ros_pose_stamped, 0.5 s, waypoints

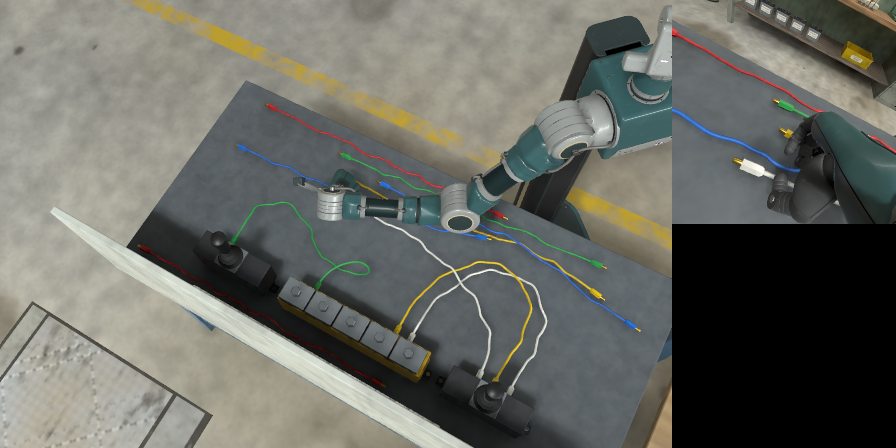R -160 -658 27, -18 -20 -96, -73 68 0, 13, tips 17 27 107, 17 67 108, 6 44 74, -10 40 66, -21 39 60. Base. Camera 666 -712 1760, -39 2 -92, 25 96 -9
pose: {position: {x: -0.1599, y: -0.6580, z: 0.0268}, orientation: {x: 0.395, y: -0.909, z: 0.055, w: 0.123}}
gripper: {position: 0.0128}
thumb: {thumb_x: 0.0171, thumb_y: 0.0275, thumb_z: 0.1068}
index: {index_x: 0.0174, index_y: 0.0669, index_z: 0.1081}
middle: {middle_x: 0.0059, middle_y: 0.0435, middle_z: 0.0742}
ring: {ring_x: -0.0099, ring_y: 0.0400, ring_z: 0.0661}
little: {little_x: -0.0215, little_y: 0.0393, little_z: 0.0596}
base: {forward: 0.0000, left: 0.0000, turn_left: 0.000}

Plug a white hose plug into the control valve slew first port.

pose: {position: {x: -0.1649, y: -0.6773, z: 0.0168}, orientation: {x: 0.396, y: -0.909, z: 0.055, w: 0.122}}
gripper: {position: 0.0099}
thumb: {thumb_x: 0.0171, thumb_y: 0.0284, thumb_z: 0.1068}
index: {index_x: 0.0174, index_y: 0.0649, index_z: 0.1081}
middle: {middle_x: 0.0069, middle_y: 0.0435, middle_z: 0.0742}
ring: {ring_x: -0.0100, ring_y: 0.0401, ring_z: 0.0657}
little: {little_x: -0.0214, little_y: 0.0395, little_z: 0.0589}
base: {forward: -0.0002, left: 0.0006, turn_left: 0.000}
